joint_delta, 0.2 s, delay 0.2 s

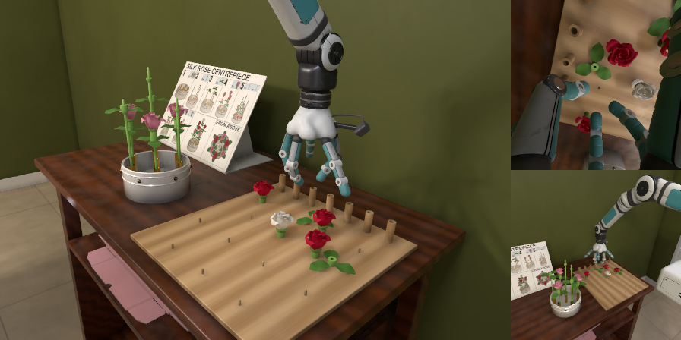R joints 0 71 65 0 45 -148, 718 1 112, -1 0 -100, -84 54 1, 38, tips 0 -27 146, 113 -37 129, 16 22 146, -16 22 146, -108 -35 133. Torso joints 839. Base. Camera 135 -471 418, 63 69 -37, 75 -66 3

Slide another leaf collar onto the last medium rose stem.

R522614364498519405500t500500500i500500500m500500500r500500500l496499496 B500500500
